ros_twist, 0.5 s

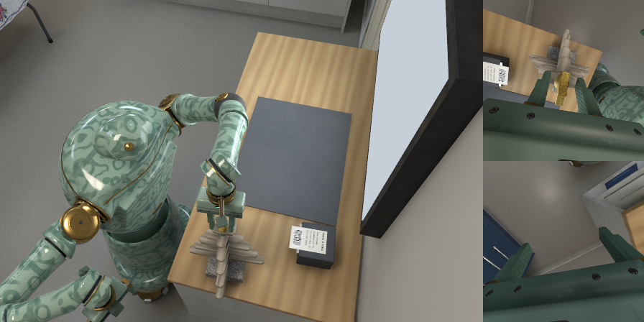R 338 -367 121, 0 0 -100, 9 100 0, 110. L 518 -77 314, 7 -19 -98, -94 -34 0, 40. Base. Camera 770 -401 1239, -28 47 -84, 87 49 -1

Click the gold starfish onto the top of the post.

right_twist: {linear: {x: 0.000, y: 0.000, z: 0.000}, angular: {x: 0.00, y: 0.00, z: 0.00}}
right_gripper: {position: 0.110}
left_twist: {linear: {x: -0.016, y: 0.045, z: 0.111}, angular: {x: 0.00, y: 0.00, z: 0.00}}
left_gripper: {position: 0.040}
cmd_vel: {linear: {x: 0.000, y: 0.000}, angular: {z: 0.000}}
